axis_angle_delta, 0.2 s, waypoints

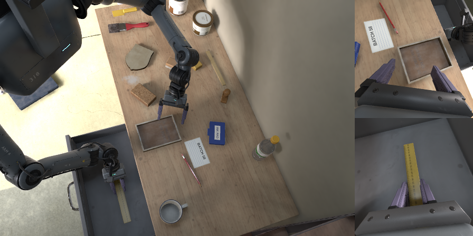R 384 -136 685, 51 -38 -77, -60 -80 0, 33. L 412 216 896, 21 -52 -83, -90 -43 4, 94. Base. Camera 660 -250 2100, -17 37 -91, 82 57 7

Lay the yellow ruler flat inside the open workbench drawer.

right position: 0.0 0.0 0.1; rotation: 0.01 -0.01 -1.00 0.5; gripper: 4.9
left position: 0.0 0.0 0.0
base: 0.0 0.0 0.0
